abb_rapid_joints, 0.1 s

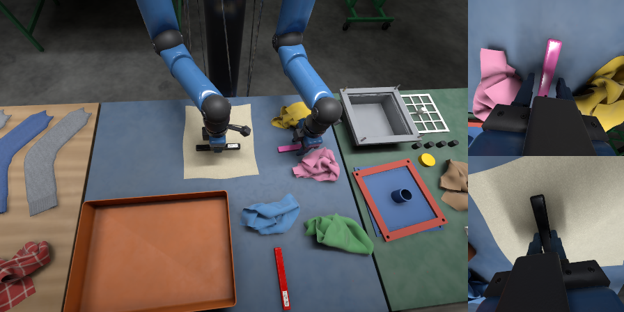R joints -31 6 97 0 -103 117, 416 -11 23, 0 0 -100, -100 -8 0, 21. L joints 13 -4 106 0 -103 -92, 404 287 16, 0 0 -100, -98 -18 0, 46. Torso joints 706. Base. Camera 738 10 704, -39 5 -92, 0 100 6
T_ROB_R: MoveAbsJ [-31.2,6.2,96.5,0.2,-102.8,116.8], vmax, fine, tool0;
T_ROB_R: g_MoveTo 20.8;
T_ROB_L: MoveAbsJ [12.5,-3.5,106.4,0.1,-103.1,-92.1], vmax, fine, tool0;
T_ROB_L: g_MoveTo 46.0;
Set_torso [705.6];
Set_base [0.0,0.0,0.0];

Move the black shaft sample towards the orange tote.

T_ROB_R: MoveAbsJ [-31.2,6.0,96.0,0.2,-102.0,116.7], vmax, fine, tool0;
T_ROB_R: g_MoveTo 0.3;
T_ROB_L: MoveAbsJ [12.5,-3.6,106.4,0.1,-103.0,-92.1], vmax, fine, tool0;
Set_base [0.2,0.0,0.0];
